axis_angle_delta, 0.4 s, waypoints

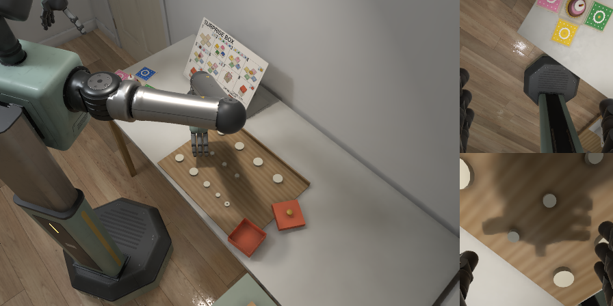R 317 -404 89, 0 -1 -100, -94 -34 0, 121, tips 0 -71 145, 23 70 147, 0 68 147, -23 69 147. L 449 182 396, 0 0 -100, 0 -100 0, 126, tips 0 76 145, 23 -74 147, 0 -74 147, -23 -74 147. Base. Camera -494 -779 1252, 55 17 -82, 31 -95 1

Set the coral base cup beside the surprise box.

right position: -10.1 -11.8 0.1; rotation: 0.02 0.02 -1.00 18.4; gripper: 12.2; thumb: 0.0 -0.1 -0.1; index: 0.0 0.0 0.0; middle: 0.0 0.0 0.0; ring: 0.0 0.0 0.0
left position: 0.0 0.0 0.0
base: 0.0 0.0 0.0
